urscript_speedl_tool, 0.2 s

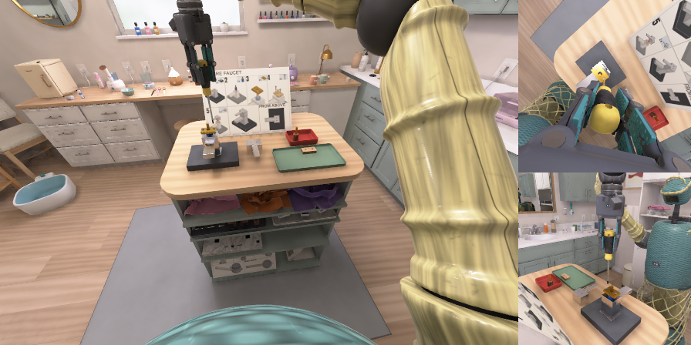R -177 146 638, 0 100 0, 71 0 70, 30. Base. Camera 463, -1 65 76, 100 2 0

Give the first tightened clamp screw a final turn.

speedl(in_tool([-0.002, -0.009, 0.041, 0.00, 0.00, 0.00]), a=5)
rq_move(207)
set_base([0.000, 0.000, 0.00])
